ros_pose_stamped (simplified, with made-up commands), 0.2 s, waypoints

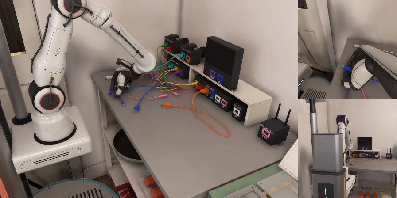R 372 187 858, -49 6 -87, 12 99 0, 13, tips 25 42 154, 25 91 156, 9 62 105, -14 57 94, -31 55 84. Base. Camera 55 -946 1504, 36 78 -51, 91 -42 -1
pose: {position: {x: 0.3716, y: 0.1868, z: 0.8582}, orientation: {x: -0.058, y: -0.965, z: -0.015, w: 0.254}}
gripper: {position: 0.0130}
thumb: {thumb_x: 0.0250, thumb_y: 0.0421, thumb_z: 0.1544}
index: {index_x: 0.0246, index_y: 0.0910, index_z: 0.1560}
middle: {middle_x: 0.0091, middle_y: 0.0617, middle_z: 0.1049}
ring: {ring_x: -0.0145, ring_y: 0.0569, ring_z: 0.0937}
little: {little_x: -0.0307, little_y: 0.0555, little_z: 0.0843}
base: {forward: 0.0000, left: 0.0000, turn_left: 0.000}

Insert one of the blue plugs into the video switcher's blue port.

pose: {position: {x: 0.3756, y: 0.1854, z: 0.8571}, orientation: {x: -0.062, y: -0.965, z: -0.016, w: 0.254}}
gripper: {position: 0.0135}
thumb: {thumb_x: 0.0240, thumb_y: 0.0411, thumb_z: 0.1544}
index: {index_x: 0.0246, index_y: 0.0913, index_z: 0.1569}
middle: {middle_x: 0.0089, middle_y: 0.0620, middle_z: 0.1044}
ring: {ring_x: -0.0143, ring_y: 0.0566, ring_z: 0.0930}
little: {little_x: -0.0301, little_y: 0.0560, little_z: 0.0841}
base: {forward: 0.0000, left: -0.0006, turn_left: 0.000}
